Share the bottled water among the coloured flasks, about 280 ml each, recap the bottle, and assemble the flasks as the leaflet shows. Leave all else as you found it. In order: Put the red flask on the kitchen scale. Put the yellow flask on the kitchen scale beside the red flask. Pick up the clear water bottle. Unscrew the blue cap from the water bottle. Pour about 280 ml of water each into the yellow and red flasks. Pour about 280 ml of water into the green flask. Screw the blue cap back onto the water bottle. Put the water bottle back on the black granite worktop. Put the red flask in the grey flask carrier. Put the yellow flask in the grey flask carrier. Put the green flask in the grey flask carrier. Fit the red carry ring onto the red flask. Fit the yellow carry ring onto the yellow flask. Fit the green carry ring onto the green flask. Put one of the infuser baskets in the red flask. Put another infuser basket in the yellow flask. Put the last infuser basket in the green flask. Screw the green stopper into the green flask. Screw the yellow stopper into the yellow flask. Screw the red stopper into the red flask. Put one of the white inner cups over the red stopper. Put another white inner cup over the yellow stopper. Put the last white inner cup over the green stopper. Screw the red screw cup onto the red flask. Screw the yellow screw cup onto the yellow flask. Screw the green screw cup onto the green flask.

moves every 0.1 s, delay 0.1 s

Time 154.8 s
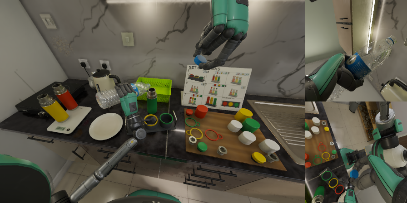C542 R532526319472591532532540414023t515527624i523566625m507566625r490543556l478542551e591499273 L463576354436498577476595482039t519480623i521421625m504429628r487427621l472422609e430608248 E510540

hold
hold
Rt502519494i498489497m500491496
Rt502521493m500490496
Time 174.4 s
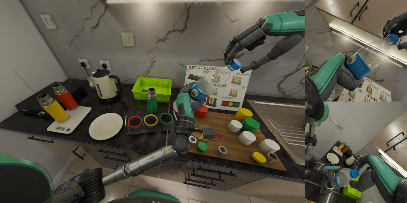C542 R558529320465590527407463503038t515520624i524573625m506573625r490540566l479539559e625523239 L547565335576500565554557438038t519479623i520422624m503430628r487427621l472423609e448606264 E510540

R499500501519452485500e481483545
R500500501519451485500
R500500500516459487500
R499500500508477492500
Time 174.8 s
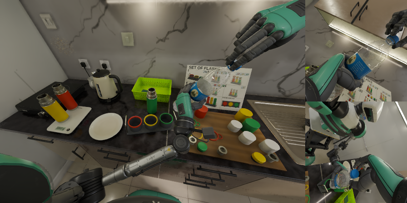C542 R557529320464589527425490434038t515520624i524573625m506573625r490540566l479539559e617517256 L547565335576500565554557438038t519479623i520422624m503430628r487427621l472423609e448606264 E510540

hold
hold
hold
hold
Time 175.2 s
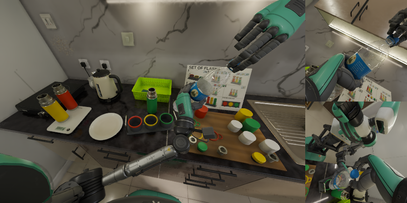C542 R557529320465590527434496425038t515520624i524573625m506573625r490540566l479539559e616517258 L547565335576500565554557438038t519479623i520422624m503430628r487427621l472423609e448606264 E510540

hold
R500500501
hold
hold
